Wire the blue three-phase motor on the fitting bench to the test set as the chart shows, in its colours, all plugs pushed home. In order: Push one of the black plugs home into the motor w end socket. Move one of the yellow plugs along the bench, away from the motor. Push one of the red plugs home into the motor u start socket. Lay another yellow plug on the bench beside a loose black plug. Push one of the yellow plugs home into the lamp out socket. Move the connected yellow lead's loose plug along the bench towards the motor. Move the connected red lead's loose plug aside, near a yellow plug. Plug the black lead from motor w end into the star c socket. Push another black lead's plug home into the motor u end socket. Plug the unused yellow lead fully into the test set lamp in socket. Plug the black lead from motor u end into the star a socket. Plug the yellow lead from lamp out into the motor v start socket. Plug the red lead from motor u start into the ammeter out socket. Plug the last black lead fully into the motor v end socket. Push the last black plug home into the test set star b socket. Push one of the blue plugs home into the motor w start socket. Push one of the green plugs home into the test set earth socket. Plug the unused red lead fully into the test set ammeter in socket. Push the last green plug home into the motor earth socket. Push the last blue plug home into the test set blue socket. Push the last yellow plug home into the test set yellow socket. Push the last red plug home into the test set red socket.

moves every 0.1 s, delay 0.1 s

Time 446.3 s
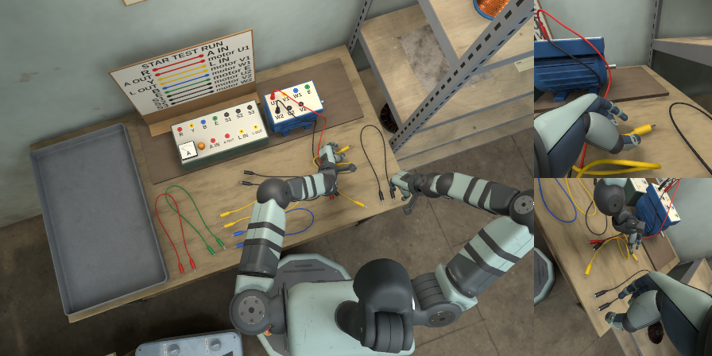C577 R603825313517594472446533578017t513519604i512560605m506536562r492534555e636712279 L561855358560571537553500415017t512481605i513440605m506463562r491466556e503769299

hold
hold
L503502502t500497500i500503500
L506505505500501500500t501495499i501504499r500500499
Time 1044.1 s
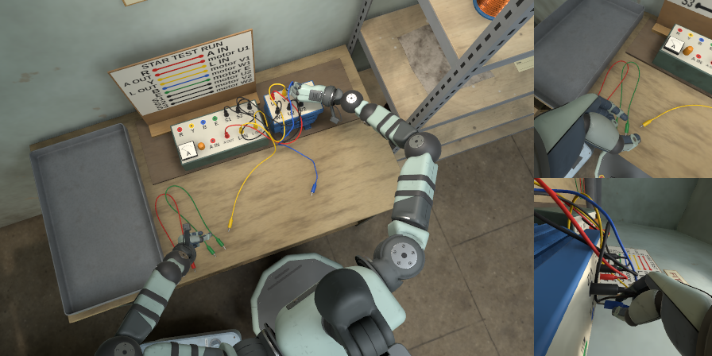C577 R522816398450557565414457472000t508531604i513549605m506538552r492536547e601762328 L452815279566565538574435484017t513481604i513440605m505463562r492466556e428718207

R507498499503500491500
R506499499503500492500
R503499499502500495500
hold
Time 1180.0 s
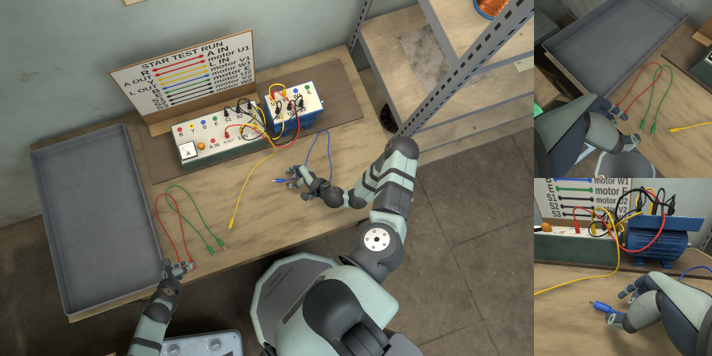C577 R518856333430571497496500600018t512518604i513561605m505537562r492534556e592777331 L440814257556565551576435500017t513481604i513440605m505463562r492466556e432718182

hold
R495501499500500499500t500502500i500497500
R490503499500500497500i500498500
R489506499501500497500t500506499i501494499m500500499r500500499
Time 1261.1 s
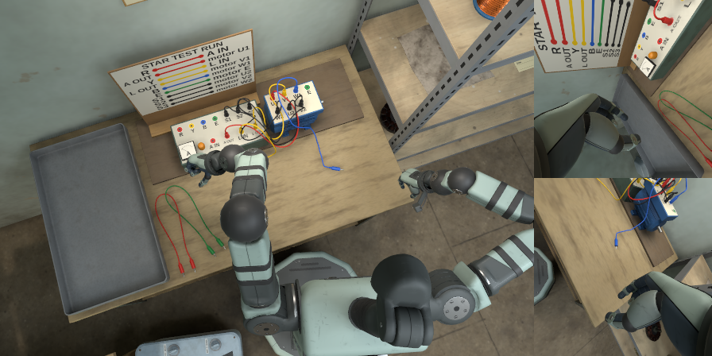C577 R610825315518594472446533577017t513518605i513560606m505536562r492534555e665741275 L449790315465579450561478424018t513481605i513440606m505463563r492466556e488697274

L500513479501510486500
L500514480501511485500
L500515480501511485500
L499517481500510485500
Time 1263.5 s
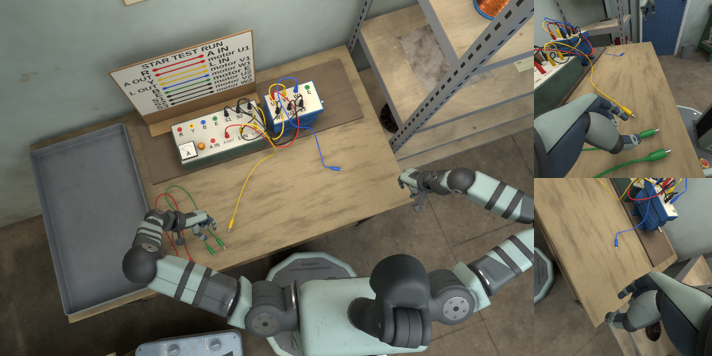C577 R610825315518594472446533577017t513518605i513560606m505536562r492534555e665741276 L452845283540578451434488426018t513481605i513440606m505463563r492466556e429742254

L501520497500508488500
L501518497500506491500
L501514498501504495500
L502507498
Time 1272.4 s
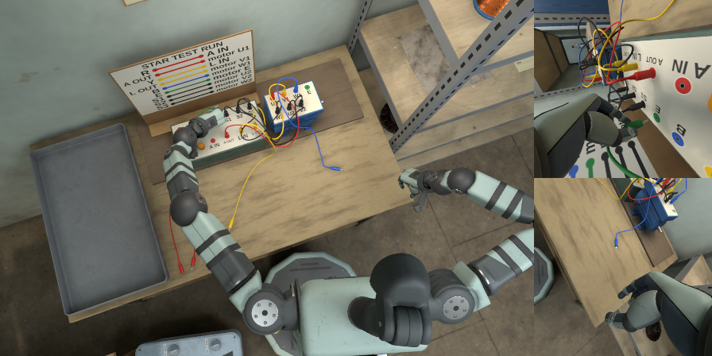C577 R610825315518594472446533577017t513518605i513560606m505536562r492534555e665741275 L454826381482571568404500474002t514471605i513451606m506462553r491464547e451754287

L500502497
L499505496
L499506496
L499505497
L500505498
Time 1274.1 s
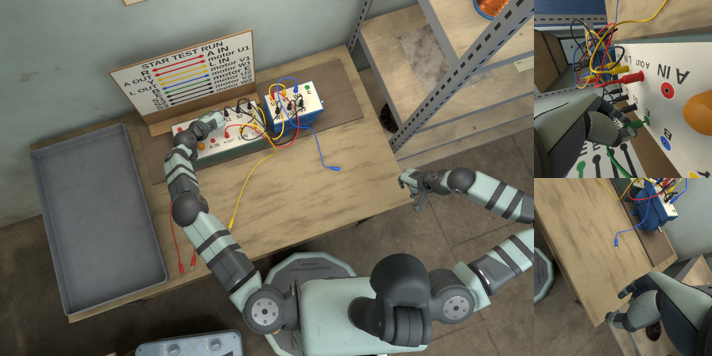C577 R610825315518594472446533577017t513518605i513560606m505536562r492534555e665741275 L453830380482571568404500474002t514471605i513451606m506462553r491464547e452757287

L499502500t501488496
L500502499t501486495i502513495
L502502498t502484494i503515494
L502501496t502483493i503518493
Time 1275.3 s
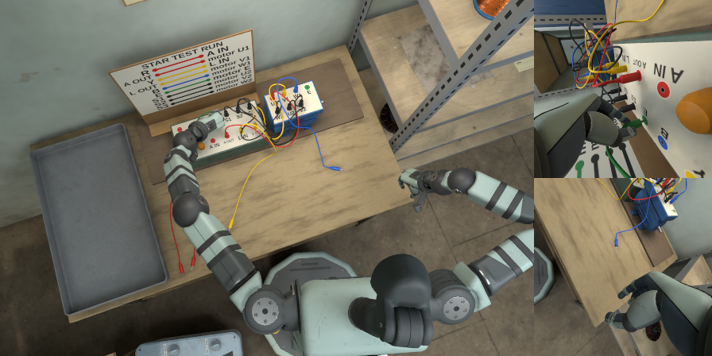C577 R610825315518594472446533577017t513518605i513560606m505536562r492534555e665741275 L453831380482570569403501474001t514469604i513450606m506462553r491464547e452759287

L502501498
hold
hold
hold
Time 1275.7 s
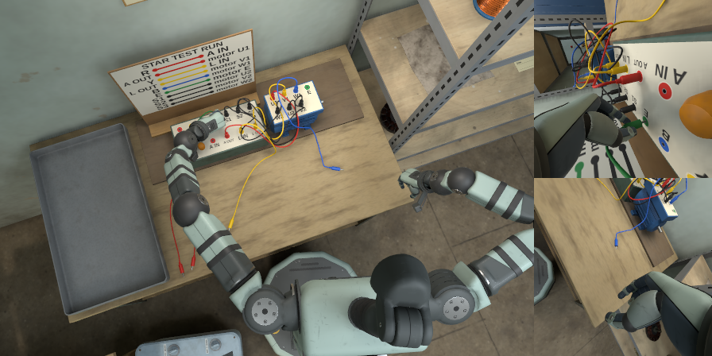C577 R610825315518594472446533577017t513518605i513560606m505536562r492534555e665741275 L453831380482571568404501474001t513470604i513451606m506462553r491464547e452758288

L500500498
L500499498
L499500499
Lt502483493i503519492
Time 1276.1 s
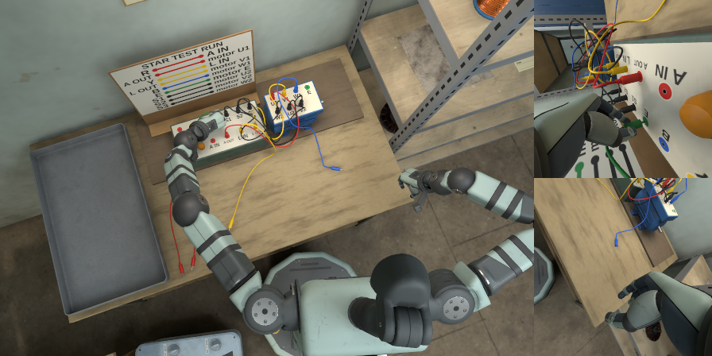C577 R610825315518594472446533577017t513518605i513560606m505536562r492534555e665741275 L453831380482571568404500474001t514470604i513451606m506462553r491464547e452758288

L501501499t502485494i503517493
L502502498t502483494i501519492
L500503496t503481492i497521490
L499501496t505479491i502520491
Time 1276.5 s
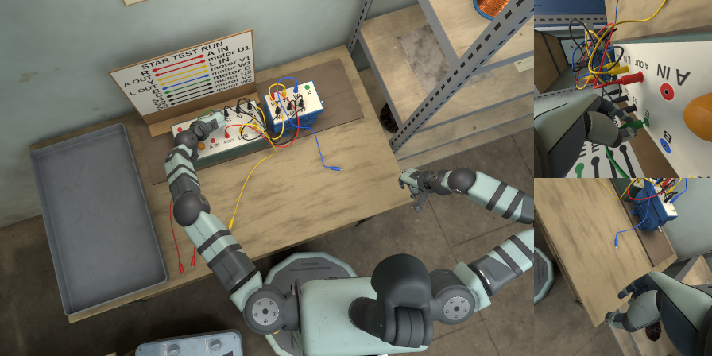C577 R610825315518594472446533577017t513518605i513560606m505536562r492534555e665741275 L454831380482571568404501474001t512470604i515451606m506462553r491464547e452758288

L498500497t506478491
L498501498
L497502499
L497502500
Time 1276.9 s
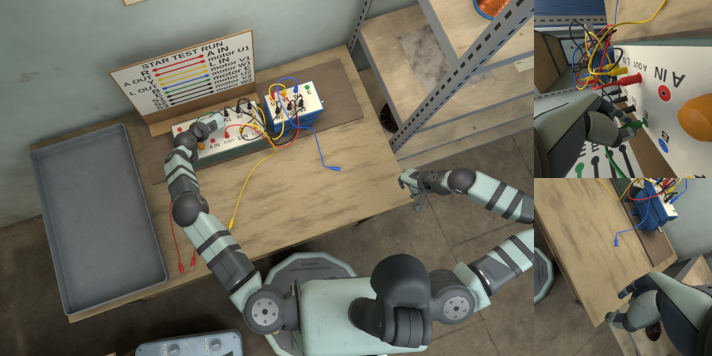C577 R610825315518594472446533577017t513518605i513560606m505536562r492534555e665741275 L454831379482571568403501474001t513470604i516451606m506462553r491464547e452758287

L498502501
hold
L500503499t505479492i501521491
L500502497
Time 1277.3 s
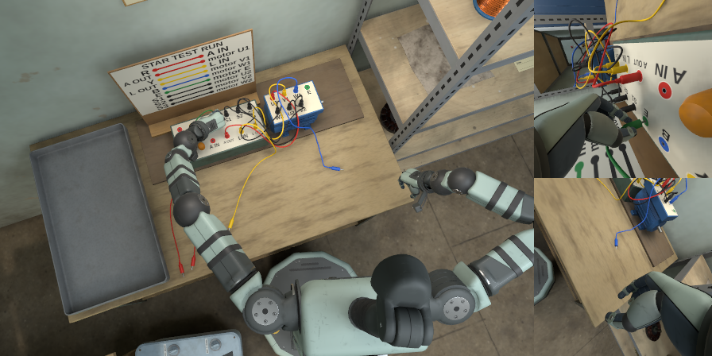C577 R610825315518594472446533577017t513518605i513560606m505536562r492534555e665741275 L453831380482571568403501474001t513470604i516451606m506462553r491464547e452759288

hold
Lt507479491i503520491
hold
hold
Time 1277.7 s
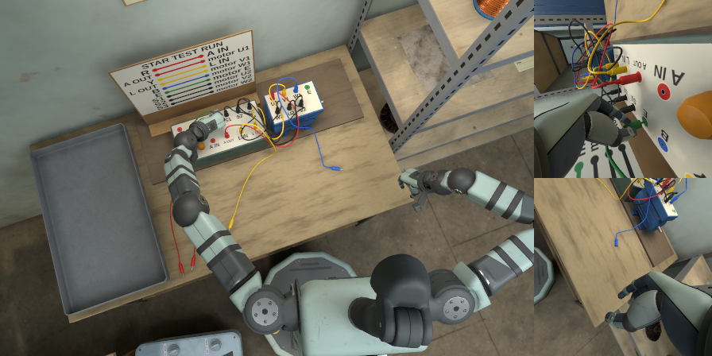C577 R610825315518594472446533577017t513518605i513560606m505536562r492534555e665741275 L453831380482571568404501474001t513470605i513451606m506462553r491464547e452758287

hold
hold
hold
L501500498
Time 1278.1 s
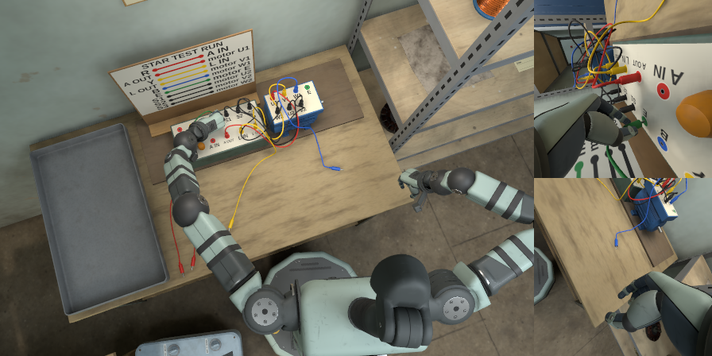C577 R610825315518594472446533577017t513518605i513560606m505536562r492534555e665741275 L453831380482571568404500474000t515470605i513452606m506462553r491464547e452758287

L501499498t503480491i504519492
L500500500
L500501501
L502501500
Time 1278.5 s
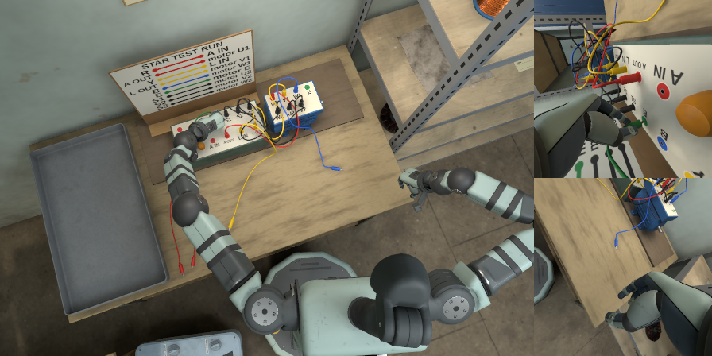C577 R610825315518594472446533577017t513518605i513560606m505536562r492534555e665741275 L453831380481571568404500473000t516470604i513452606m506462553r491464547e452758287

L504501498
L503501496
L501501496
L500501497
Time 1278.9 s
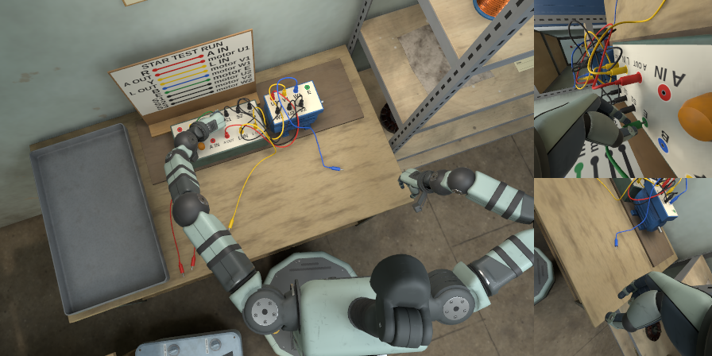C577 R610825315518594472446533577017t513518605i513560606m505536562r492534555e665741275 L453831379481571568404500474000t515470604i513451606m506462553r491464547e452758288

L498501498
L497502499
L498502500
L500502501t502480492i504520491
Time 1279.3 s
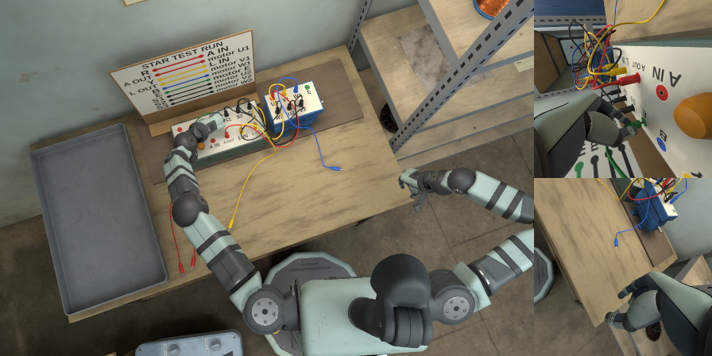C577 R610825315518594472446533577017t513518605i513560606m505536562r492534555e665741275 L453832379482571568404500474000t516470604i513451606m506462553r491464547e452758287

L501502501
hold
L502502498
hold
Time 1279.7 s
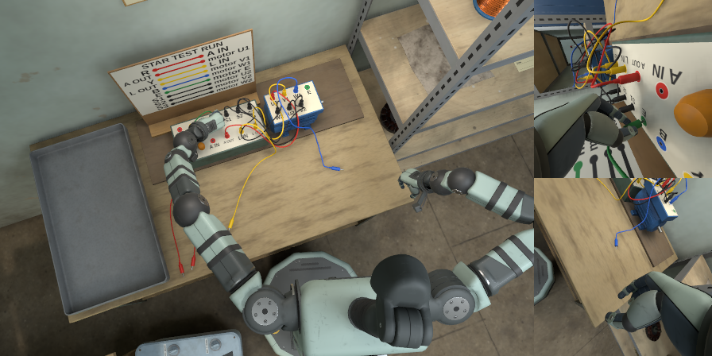C577 R610825315518594472446533577017t513518605i513560606m505536562r492534555e665741275 L453832380482571568404500474000t515470604i513452606m506462553r491464547e452759288

hold
L500500498
hold
Lt501481493i503517493
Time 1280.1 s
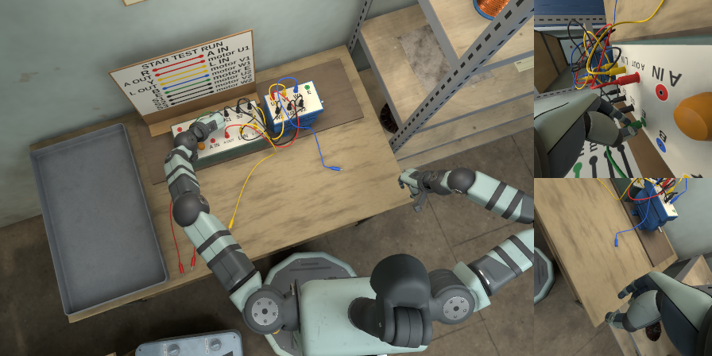C577 R610825315518594472446533577017t513518605i513560606m505536562r492534555e665741275 L453832379482571568404500474000t515470604i513452606m506462553r491464547e452759288

Lt501480492i503519492
Lt501484494i503515494
L501499499t501495498i500505498
L501498499t501501500i498500500
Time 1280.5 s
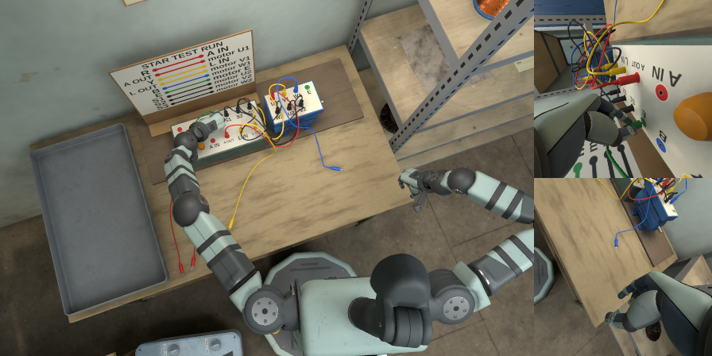C577 R610825315518594472446533577017t513518605i513560606m505536562r492534555e665741275 L453832379482571568404500474000t514469604i516452606m506462553r491464547e452758288

L501494501t501502500i499499500
L501490502i499499500
L501489502t499501500
L501491502t499503500i499498499
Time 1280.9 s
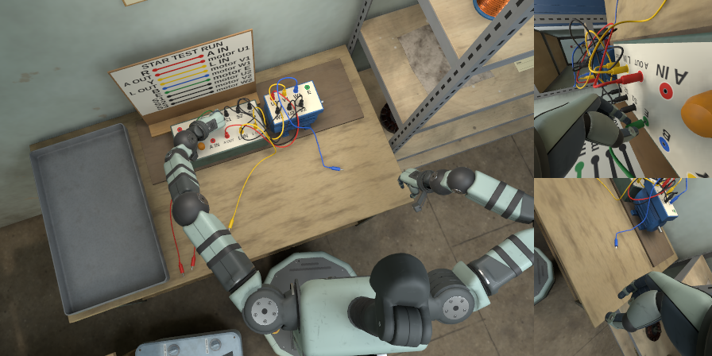C577 R610825315518594472446533577017t513518605i513560606m505536562r492534555e665741275 L453830380482571568404500473003t516472604i514450606m506462553r491464547e452757288

Lt498506500i499494499m500501502r500501502
L501498499t498505500i499495500m500502504r500501504
Lt498502500m500501506r500501504
Lt498494500i500505500m500500508r500502507
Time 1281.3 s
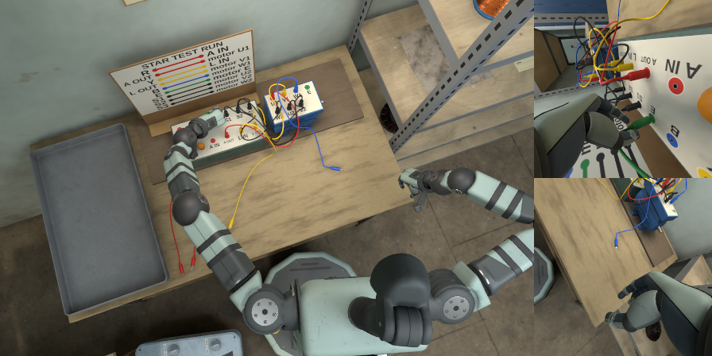C577 R610825315518594472446533577017t513518605i513560606m505536562r492534555e665741275 L454828381482571568404500474010t514477605i513445605m506463555r491465549e452756288

Lt499494500i501506500
Lt500494500i501507500
Lt500495500i501506500
Lt500495500i501506500
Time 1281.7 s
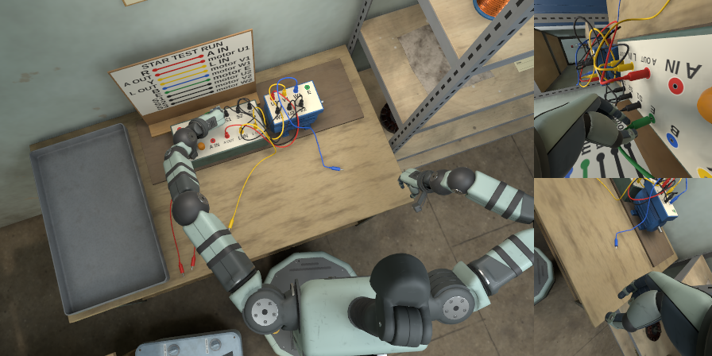C577 R610825315518594472446533577017t513518605i513560606m505536562r492534555e665741275 L453828381482571568404500474003t513472605i513450606m506463562r491467555e452756288

Lt500495500i501506499
Lt500496498
Lt501494497i501507497m500500497r500500498
hold
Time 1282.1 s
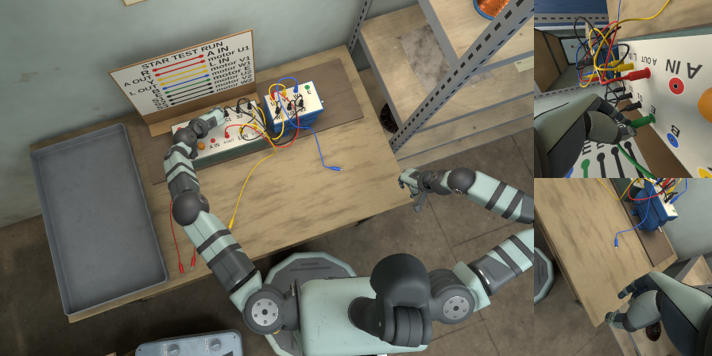C577 R610825315518594472446533577017t513518605i513560606m505536562r492534555e665741275 L453828381482571568404500474000t513469605i514454606m506463562r491467556e452756288

Lt500491498i501509497r500500497
Lm500500497
Lr500500498
Lt501492497i501508497m500500497r500500498
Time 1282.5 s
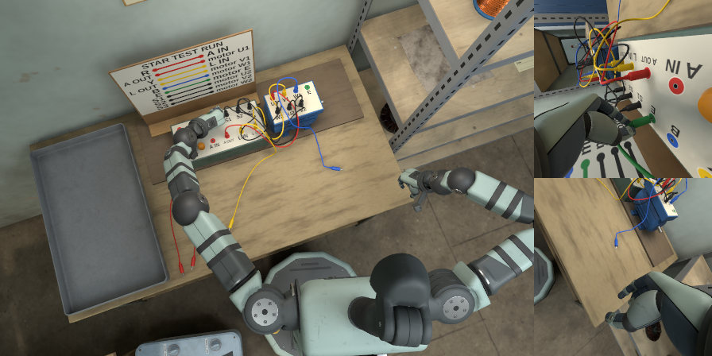C577 R610825315518594472446533577017t513518605i513560606m505536562r492534555e665741275 L454828381482571568404500474000t512468605i514456605m506463559r491467553e452756288

Lt501493498i501507498m500500499
Lt501499499i500500499m500500502r500500501
Lt500506500i499493500m500500505r500500504
Lt501508500i499491500
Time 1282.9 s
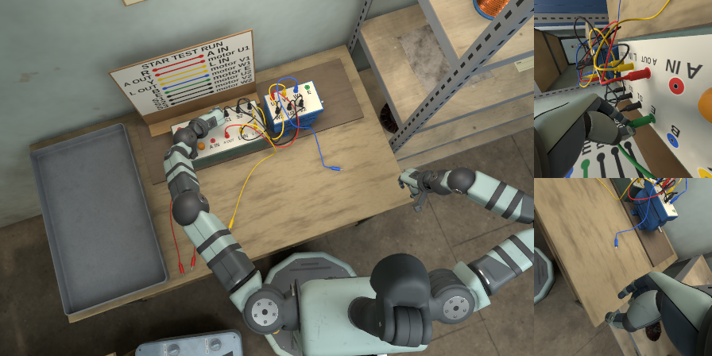C577 R610825315518594472446533577017t513518605i513560606m505536562r492534555e665741275 L454828381482571568404500474000t512468604i514455605m506463558r491467552e452756288

Lt501508500i499490500m500500503
Lt500504500i499495500
Li500498500
hold
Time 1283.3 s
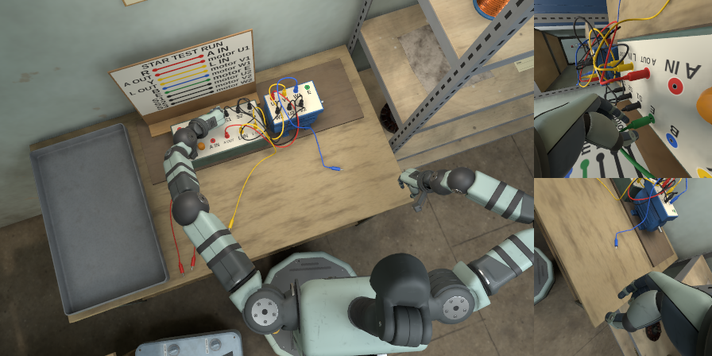C577 R610825315518594472446533577017t513518605i513560606m505536562r492534555e665741275 L453828381482571568404500474009t512476604i513446605m506463562r491467555e452756288

hold
L500499497
Lt500496500i500504500
Lt500495500i500505500
L501498498t500495500i500505500
Lt500495500i501506500
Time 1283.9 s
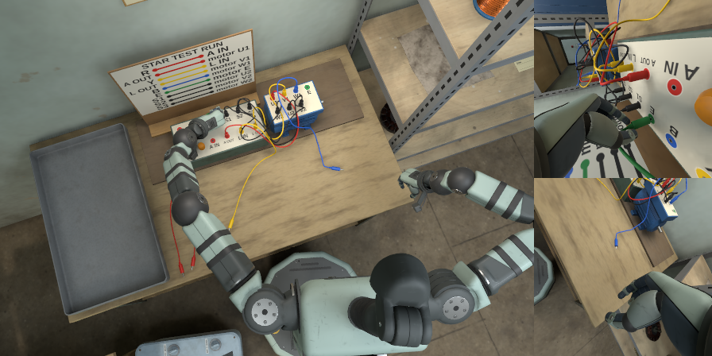C577 R610825315518594472446533577017t513518605i513560606m505536562r492534555e665741275 L453828380482571568404500474004t512472604i513449606m506463562r491467555e452756288

Lt500495500i501506500
Lt500495500i501506500
Lt500498499i500503499
Lt501494498i501507497m500500499r500500499
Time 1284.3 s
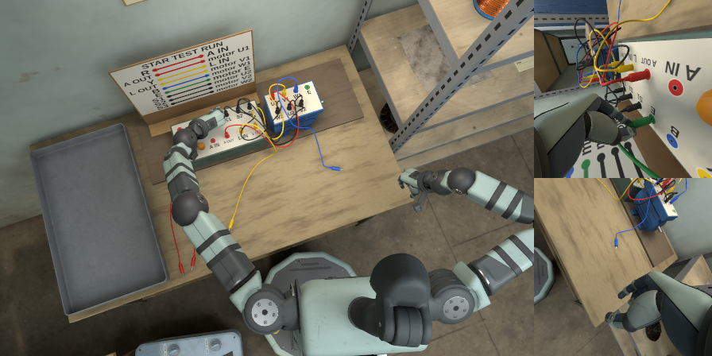C577 R610825315518594472446533577017t513518605i513560606m505536562r492534555e665741275 L454828380482571568404500474000t512469605i514454606m506463562r491467555e452755288

Lt501492497i501508497m500500497r500500497
Lt501491497i501509497
Lt501494498i501506498m500500497
Lm500500497r500500498
Lr500500498
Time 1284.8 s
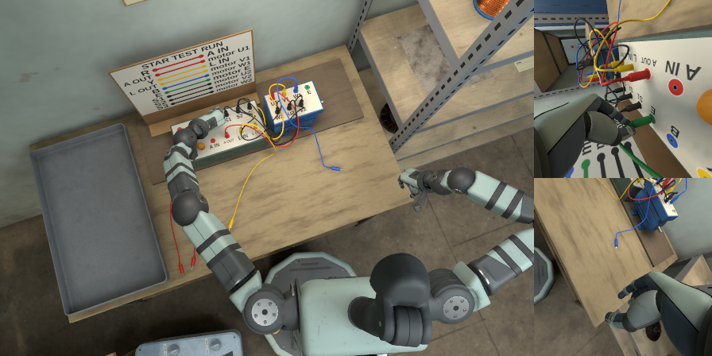C577 R610825315518594472446533577017t513518605i513560606m505536562r492534555e665741275 L454828380482571568404500474000t512467604i514457605m506463559r491467552e452755288

Lm500500497
hold
Lr500499499
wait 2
L501499499
hold
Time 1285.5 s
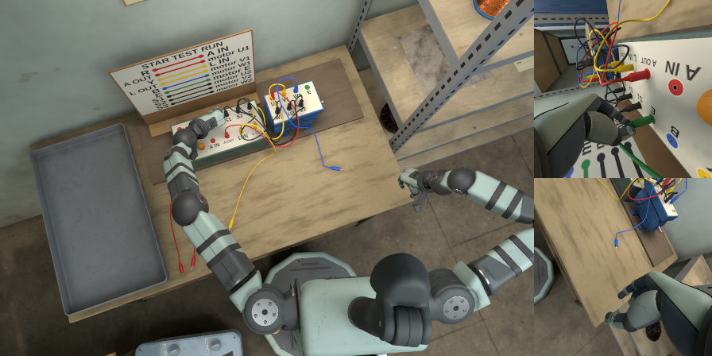C577 R610825315518594472446533577017t513518605i513560606m505536562r492534555e665741275 L454828380482571568404500474000t512467604i514456605m506463555r491466550e452755288

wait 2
Lt501496499i501504499r500499500
Lt501501500i500498500m500500503r500500502
Lt500507500i499491500m500500505r500501505
Lt500509500i499489500m500500505r500501506
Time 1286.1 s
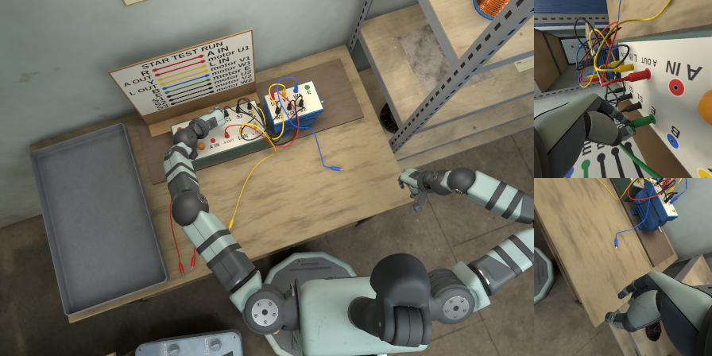C577 R610825315518594472446533577017t513518605i513560606m505536562r492534555e665741275 L454828381482571568404500474000t513469604i514455605m506463557r491465551e452755288

Lt500509500i499489500m500500505
Lt500505500i499495500m500500502
Lt500501500m499500502
L500498499
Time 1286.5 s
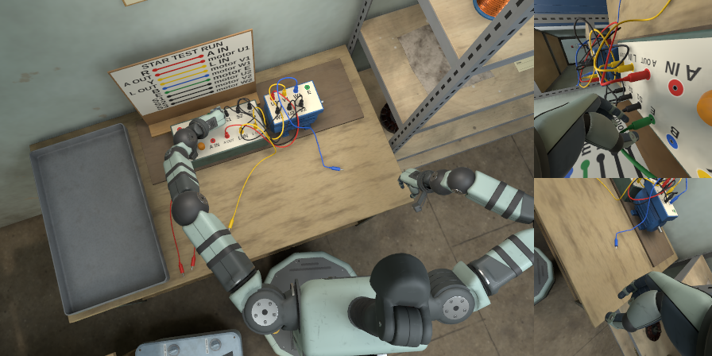C577 R610825315518594472446533577017t513518605i513560606m505536562r492534555e665741275 L454828381482571568404500474011t513477604i513445605m505463562r491466556e452755288

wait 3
L501499497
L501500496
L501500496
hold
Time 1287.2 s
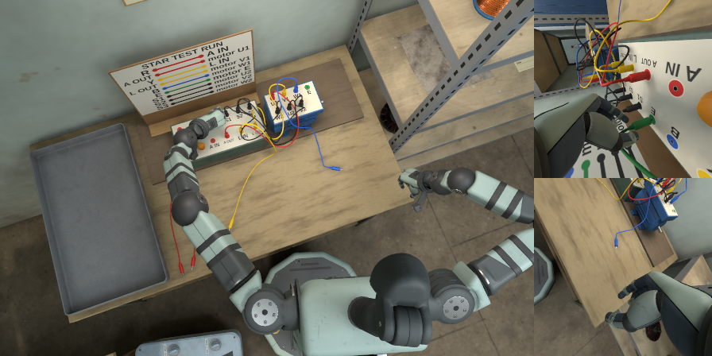C577 R610825315518594472446533577017t513518605i513560606m505536562r492534555e665741275 L454828380482571568404500474010t513477604i513445605m505463563r491466556e452755288

L501499498
L501499498
hold
hold
hold
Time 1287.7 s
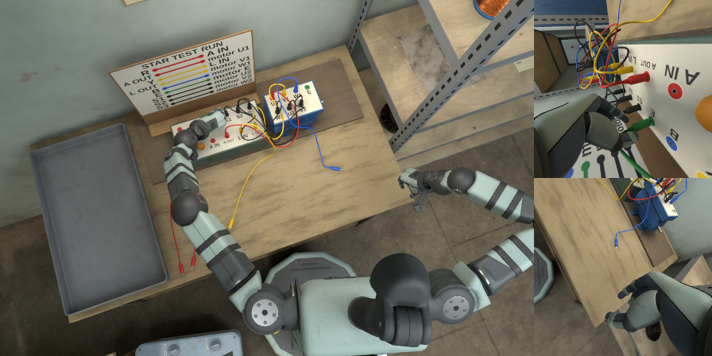C577 R610825315518594472446533577017t513518605i513560606m505536562r492534555e665741275 L454828380482571568404500474010t513477604i513445605m505463563r491466556e452754287

L499499499t500498500i500501500
L498499499t501494499i501506499m500500498r500500498
Lt500498500i500502500m501500500r500500499
Lt500497500i500504500
Lt500498501m500500501r500500501
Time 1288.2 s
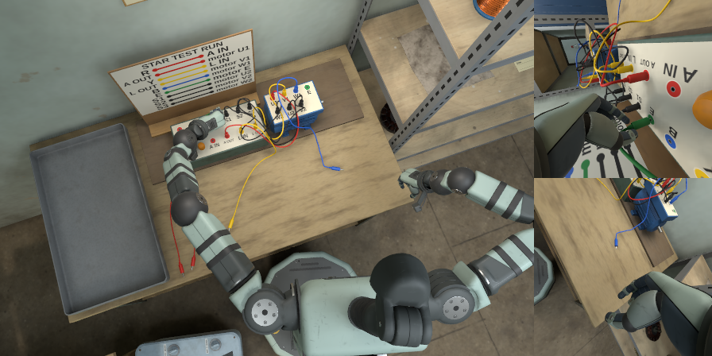C577 R610825315518594472446533577017t513518605i513560606m505536562r492534555e665741275 L453828380482571568404500474005t513473604i513448605m505463562r491466555e452755287

Li501504500
Lt500496500i501504500
Lt500495500
L500499499t499500500i500504501
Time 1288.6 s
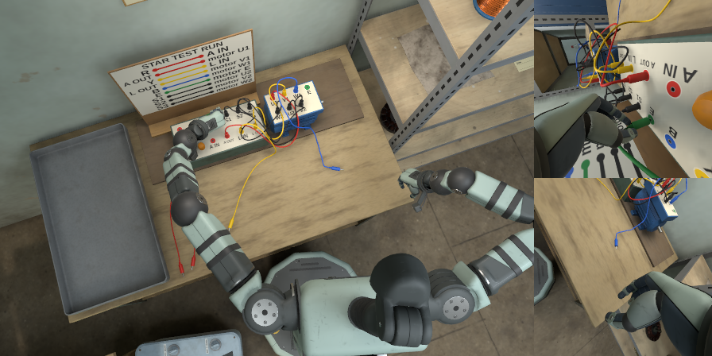C577 R610825315518594472446533577017t513518605i513560606m505536562r492534555e665741275 L453828380482571568404500474001t513471605i514451605m505463563r491466555e452755287

Lt500498499i500502499
Lt501494498i501506497m500500498r500500499
Lt501492497m500500497r500500497
Lt501492498i501505498
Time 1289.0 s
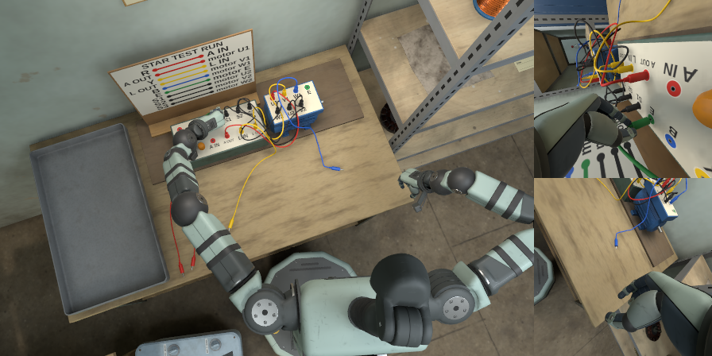C577 R610825315518594472446533577017t513518605i513560606m505536562r492534555e665741275 L453828380482571568404500474000t513470604i514453605m505463562r491466555e452755287

Lm500500497
Lr500500498
Lm500500497r500500498
hold
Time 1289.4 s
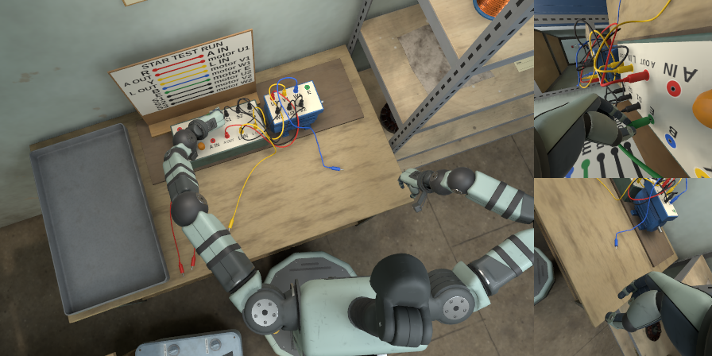C577 R610825315518594472446533577017t513518605i513560606m505536562r492534555e665741275 L453828380482571568404500474000t513468604i514453605m505463558r491466552e452755287

Lm500500497r500499498
hold
Lt500497499i500503499m500500501r501500500
Lt500503500i499497500r500501504
Lt500507500i499494500m500500506r500501505
Lt500507500i499494500r500500505
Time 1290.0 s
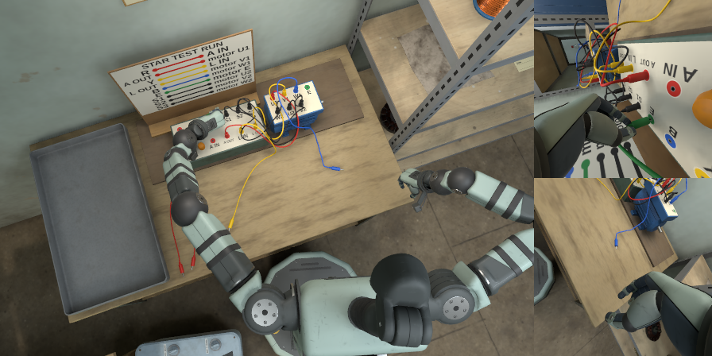C577 R610825315518594472446533577017t513518605i513560606m505536562r492534555e665741275 L453828380482571568404500474000t513470604i513451605m505463557r492466552e452755287

Lm500500504
Lt500502500r500500501
hold
Lt500498500i500501500
Lt500495500i500504500
hold
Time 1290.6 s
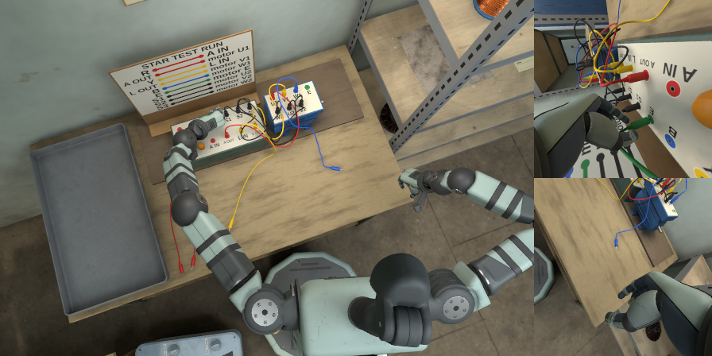C577 R610825315518594472446533577017t513518605i513560606m505536562r492534555e665741275 L453828380482571568404500474008t513475604i513447605m505463562r492466556e452755287

Lt500496500i500504500
Lt500496500i500504500
Lt500496500i500504500
Lt500499500i501504500
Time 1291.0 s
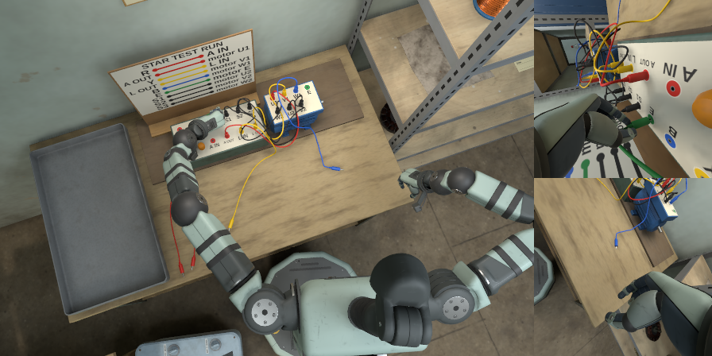C577 R610825315518594472446533577017t513518605i513560606m505536562r492534555e665741275 L453828380482571568404500474001t513470604i513451605m505463562r492466556e452755287

Lt500498499i500503499
Lt501493497i501506497m500500498r500500498
Lt501491497i501506497m500500497
Li501507498r500500497
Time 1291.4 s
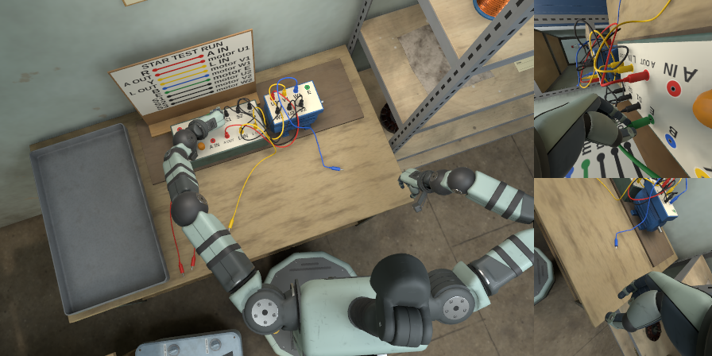C577 R610825315518594472446533577017t513518605i513560606m505536562r492534555e665741275 L453828380482571568404500474000t513469604i514453605m505463562r492466555e452755287

Li501507498m500500497
Lt501495499i501506499r500500498
Lm500500497r500500498
L500499499r500500498
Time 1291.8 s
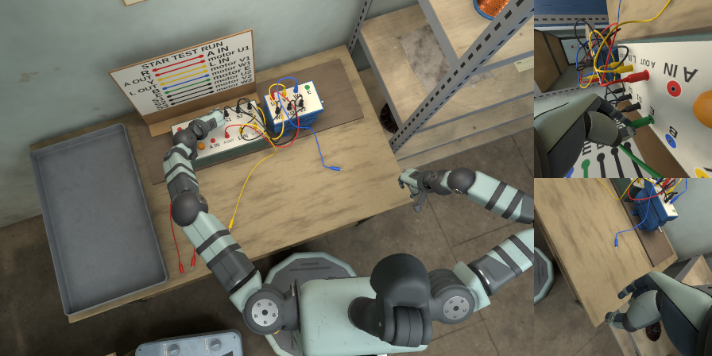C577 R610825315518594472446533577017t513518605i513560606m505536562r492534555e665741275 L453828380482571568404500474000t513468604i514453605m505463558r492466552e452755287

Lt500493498i501506498m500500498r500500498
hold
hold
L500500499i501506498m500500499r500499499
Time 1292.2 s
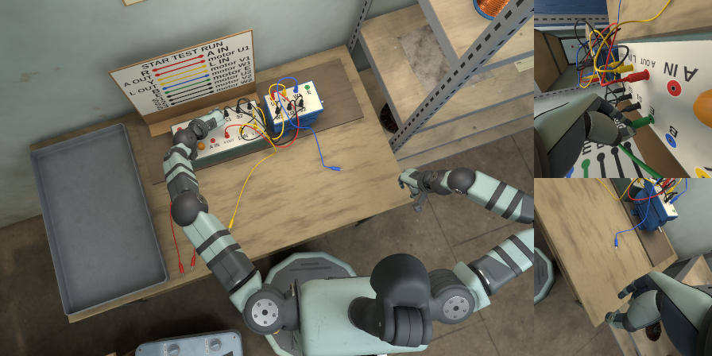C577 R610825315518594472446533577017t513518605i513560606m505536562r492534555e665741275 L453828380482571568404500474000t513469604i514454605m505463556r492466550e452755287

L499501500
L499504500
L499506499t501492497i501508497r500499499
L499509498t501490497i501509497m500500499
